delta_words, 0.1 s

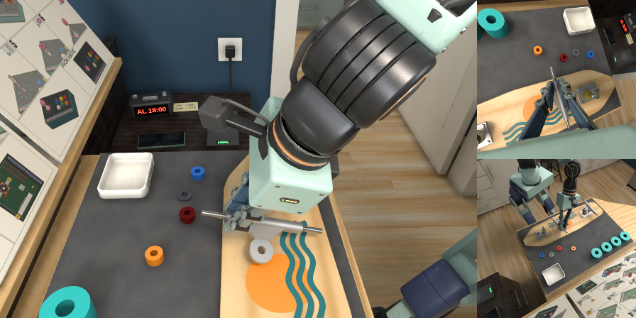R 0 368 329, -32 90 31, 2 -32 95, 14. Base. Camera 466, 0 64 77, 100 0 0

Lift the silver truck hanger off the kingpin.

R down 15 away 1 tipaway 0 close 14
